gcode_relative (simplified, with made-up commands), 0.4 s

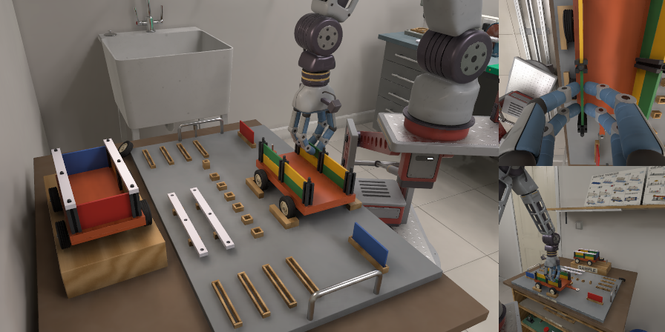R 453 -336 116, -1 3 -100, 50 -87 -3, 3, tips 18 -9 146, 18 10 146, -18 10 146, -18 -9 146. Base. Camera 1342 -412 546, -87 -7 -48, -8 100 1

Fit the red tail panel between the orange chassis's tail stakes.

G91 G1 X0.0 Y0.0 Z16.9 A0.0 B0.0 C0.0 S14.9
M100 (thumb) 0.0 -5.3 1.3
M100 (index) 0.0 3.8 1.2
M100 (middle) 0.0 5.7 0.5
M100 (ring) 0.0 -4.6 1.2
